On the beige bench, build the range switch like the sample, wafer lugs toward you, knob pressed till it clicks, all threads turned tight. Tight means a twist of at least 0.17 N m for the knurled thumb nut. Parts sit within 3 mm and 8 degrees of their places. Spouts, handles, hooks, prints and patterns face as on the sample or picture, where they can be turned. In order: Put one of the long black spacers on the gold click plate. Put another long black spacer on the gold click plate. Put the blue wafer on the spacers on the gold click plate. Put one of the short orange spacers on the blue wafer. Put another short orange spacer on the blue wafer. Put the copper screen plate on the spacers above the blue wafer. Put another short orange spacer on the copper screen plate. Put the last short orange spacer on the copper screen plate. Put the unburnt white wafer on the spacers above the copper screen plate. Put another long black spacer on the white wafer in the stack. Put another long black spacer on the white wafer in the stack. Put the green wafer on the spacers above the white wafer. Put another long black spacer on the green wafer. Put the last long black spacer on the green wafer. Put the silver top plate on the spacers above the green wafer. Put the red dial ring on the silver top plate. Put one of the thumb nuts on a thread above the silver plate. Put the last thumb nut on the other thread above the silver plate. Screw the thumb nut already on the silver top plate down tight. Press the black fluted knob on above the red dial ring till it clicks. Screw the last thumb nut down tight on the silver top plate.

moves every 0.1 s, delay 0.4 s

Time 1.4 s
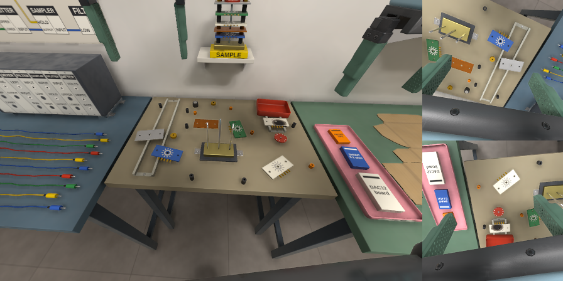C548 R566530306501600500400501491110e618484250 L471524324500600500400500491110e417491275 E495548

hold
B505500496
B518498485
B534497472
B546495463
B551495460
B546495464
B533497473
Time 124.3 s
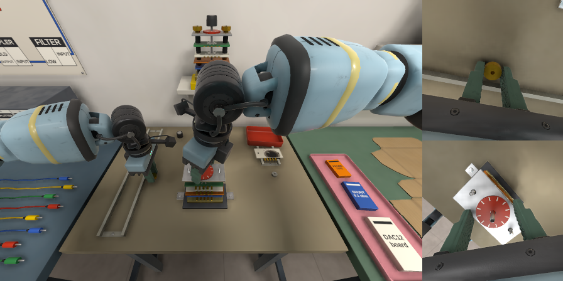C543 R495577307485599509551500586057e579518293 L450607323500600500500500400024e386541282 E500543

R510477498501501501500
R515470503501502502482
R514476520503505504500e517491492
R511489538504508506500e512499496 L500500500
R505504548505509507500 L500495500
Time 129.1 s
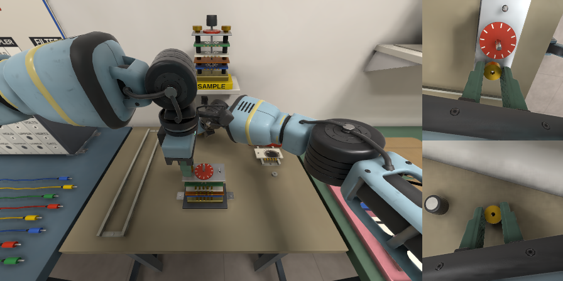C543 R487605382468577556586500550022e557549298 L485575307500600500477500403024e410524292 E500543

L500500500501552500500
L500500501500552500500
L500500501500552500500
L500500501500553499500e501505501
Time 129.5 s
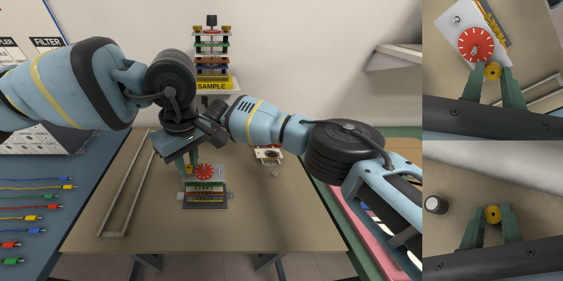C543 R487605382468577556586500550022e557550298 L485575307500600500415500447024e410528293 E500543

L500500501500552499500
L500500500500552500500
L500500500501553500500
L500500500501549500510e499502500
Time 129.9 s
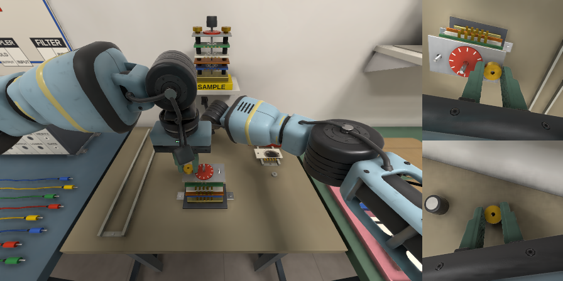C543 R487606382468577556586500550022e557550298 L485576307500600500401500511024e410531293 E500543

L500500500500531500507
L500499500500512500500
R500501500
hold
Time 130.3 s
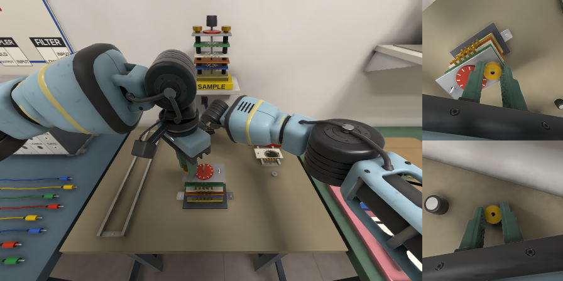C543 R487605382468577555586500550022e557549298 L485575307500600500444500583024e410533294 E500543

hold
hold
hold
L500502500500492500500
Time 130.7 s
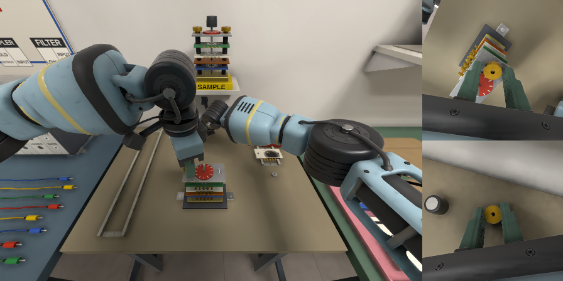C543 R487606382468577556586500550022e557550298 L485575307500600500461500592031e410533294 E500543

L500503500500482500500
L500503500500466500500
L500501500500453500500
L500500500500447500500
L500500500499445500500e499492499
L500500500499445500500
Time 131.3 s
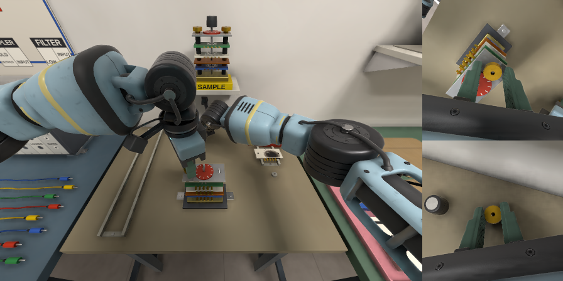C543 R487606382468577556586500550022e557550298 L485576307500600500444500583031e410533294 E500543

L500500500500445500500
L500499500500445500500
L500500500500445500500e498492498
L500500500500445500500
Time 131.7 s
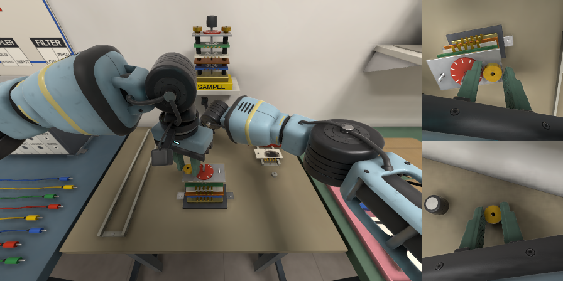C543 R487605382468577556586500550022e557549298 L485576307500600500402500519031e410530293 E500543

L500500500499445500500
L500500500499445500500
L500500501500444500500e500491498
L500500500500445500500
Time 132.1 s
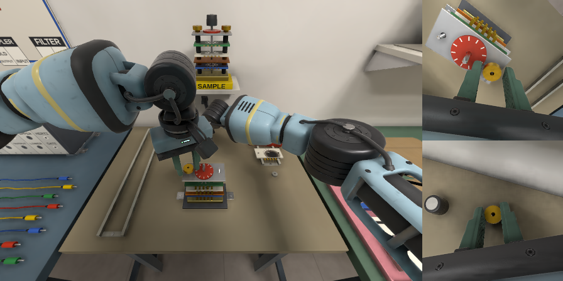C543 R487605382468577556586500550022e557549298 L485575307500600500419500442031e410527293 E500543

L500500500500445500500
L500500500500445500500e502490498
L500500500500445500500
L500500500499445500500
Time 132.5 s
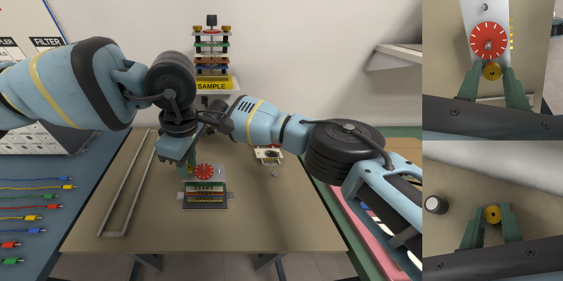C543 R487605382468577556586500550022e557549298 L485576307500600500487500401031e410524292 E500543

L500500500499445500500
L500500501500445501500e501488497
L500500500500445501500
L500500500500445500500
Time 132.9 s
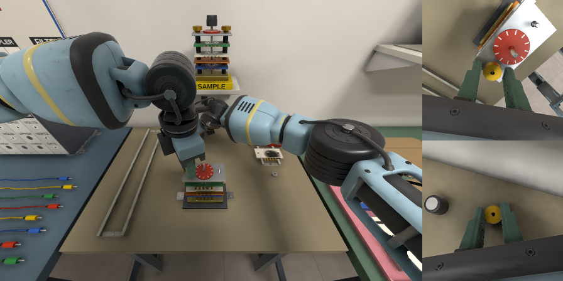C543 R487605382468577556586500550022e557549298 L485576307500600500563500422031e410521291 E500543

L500501500500446500500
L500500500500446500500e502488496
L500500500500445500500
L500500500500445500500
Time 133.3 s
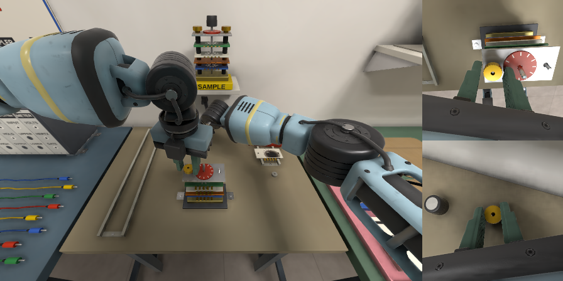C543 R487605382468577556586500550022e557550298 L485576307500600500598500482031e410517290 E500543

L500500500500449500500
L500500500499468500500
L500500501499488500500
hold
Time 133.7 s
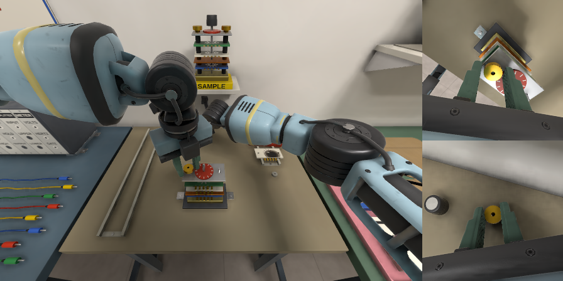C543 R487605382468577556586500550022e557549298 L485576307500600501574499567031e411512288 E500543

L500500500500500500489
hold
hold
hold
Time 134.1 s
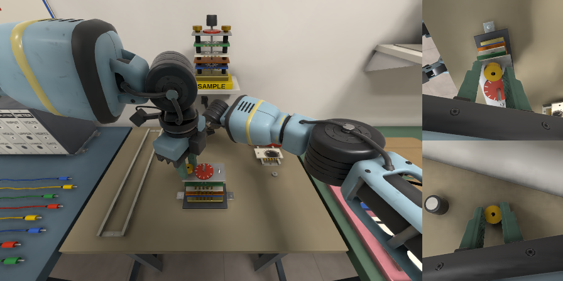C543 R487605382468577556586500550022e557549298 L485576307500600500543500590031e411510288 E500543

L500500500500504500500
L500500500500522500500e500502501
L500500500500541500500
L500500500500550500500
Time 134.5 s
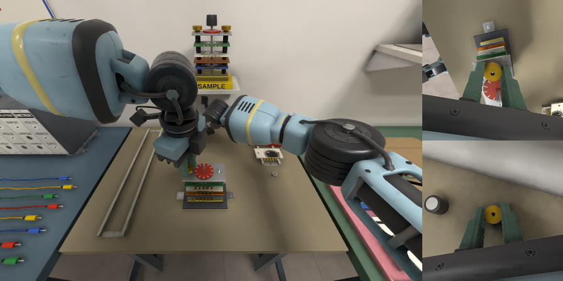C543 R487605382468577556586500550022e557549298 L485576307500600500543500590023e411510288 E500543

L500500500500552500500
L500500500500553500500e499509503
L500500500500553499500
L500500500500553499500
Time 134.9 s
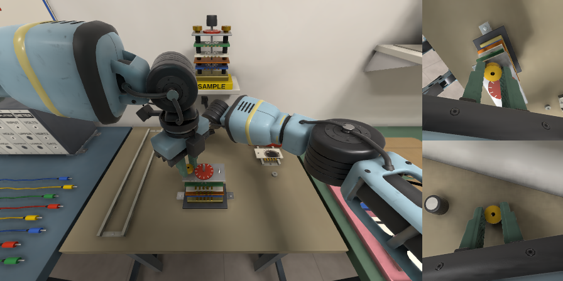C543 R487605382468577556586500550022e557549298 L485576307500600500569500573023e411512289 E500543

L500500500500553500500
L500500500500553500500e499507502
L500499500500553499500
L500499500500553499500
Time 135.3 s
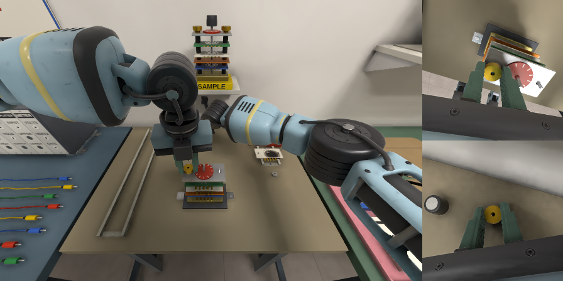C543 R487605382468577556586500550022e557549298 L485576307500600500600500504023e410516290 E500543

L500499500500553499500
L500499500500552500500e499505501
L500499500500552500500
L500499500500553499500
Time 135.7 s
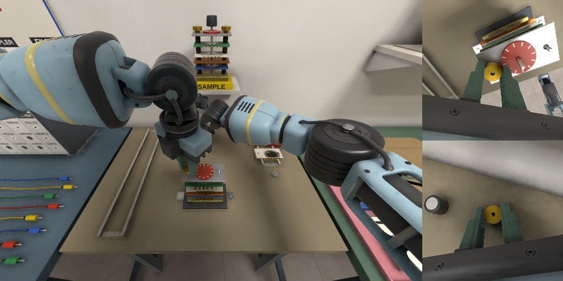C543 R487605382468577556586500550022e557549298 L485576307500600500567500425023e410522291 E500543

L500499500500553499500
L500499500500553500500e499505501
L500499500500553500500
L500499500500553500500
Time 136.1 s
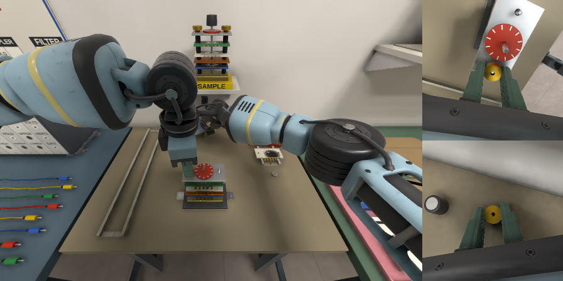C543 R487605382468577556586500550022e557549298 L485576307499600500495500400023e410525292 E500543

L500499500500553500500
L500499500500552499500e498504500
L500499500500552499500
L500499500500553500500
